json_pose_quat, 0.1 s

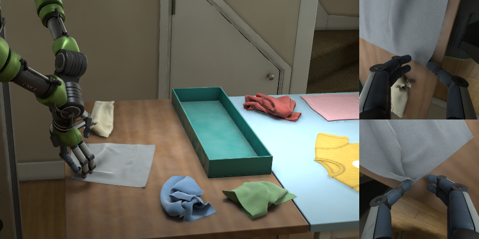R 135 -144 38, 30 0 -95, 61 -77 19, 32, tips 0 -25 145, 12 24 147, -12 24 147. L 131 83 39, 35 0 -94, -94 0 -35, 33, tips 0 26 145, 12 -24 146, -12 -24 147. Base. Camera 127 -1543 788, 18 90 -39, 98 -18 4
{"right": {"position": [0.135, -0.144, 0.038], "rotation": [0.050, 0.931, 0.334, 0.143], "gripper": 0.032, "thumb": [0.000, -0.025, 0.145], "index": [0.012, 0.024, 0.147], "middle": [-0.012, 0.024, 0.147]}, "left": {"position": [0.131, 0.083, 0.039], "rotation": [0.124, -0.696, 0.696, -0.125], "gripper": 0.033, "thumb": [0.000, 0.026, 0.145], "index": [0.012, -0.024, 0.146], "middle": [-0.012, -0.024, 0.147]}, "base": [0.000, 0.000, 0.000]}

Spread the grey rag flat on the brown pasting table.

{"right": {"position": [0.137, -0.149, 0.054], "rotation": [0.045, 0.913, 0.389, 0.113], "middle": [-0.012, 0.024, 0.146]}, "left": {"position": [0.133, 0.085, 0.056], "rotation": [0.100, -0.700, 0.700, -0.101], "gripper": 0.032, "thumb": [0.000, 0.025, 0.145], "middle": [-0.012, -0.025, 0.147]}}
